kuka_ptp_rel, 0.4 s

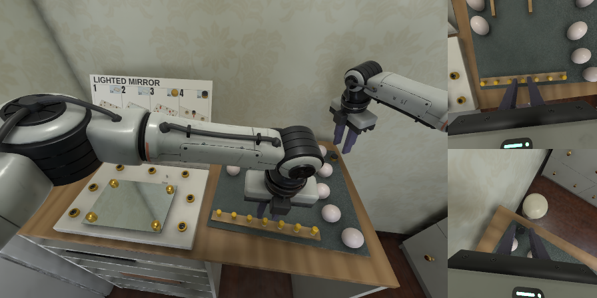R joints 78 55 -79 67 -111 91 99, 540 -510 897, 1 -26 -97, -100 -4 1, 36. L joints 92 -15 -99 85 85 -79 -97, 351 -166 895, 13 -5 -99, -31 -95 1, 26. Torso joints 368. Base. Head -11 44. Camera 150 -15 1341, 71 -14 -70, -19 -98 0

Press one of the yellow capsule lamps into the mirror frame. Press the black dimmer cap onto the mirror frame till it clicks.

R: PTP_REL {A1 -1.83, A2 0.00, A3 -0.19, A4 0.48, A5 -0.48, A6 -2.01, A7 1.57}
L: PTP_REL {A1 -1.12, A2 -0.64, A3 -1.26, A4 -0.46, A5 -0.98, A6 0.51, A7 0.42}
